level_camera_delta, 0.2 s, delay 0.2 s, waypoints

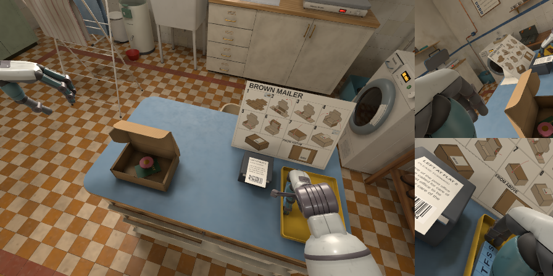R 353 708 288, 10 99 -3, 37 -1 93, 119, tips 21 -14 151, 30 128 154, 6 130 154. L -432 409 436, 28 95 10, -84 30 -45, 56, tips 21 -20 153, 30 -96 155, 6 -97 155. Base. Camera 730, 4 79 61, 100 -5 0

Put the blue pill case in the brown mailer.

R500500500500500500491t500505502i500492501m500491501 L500500500499499501499t500500500i500500500 B500499500
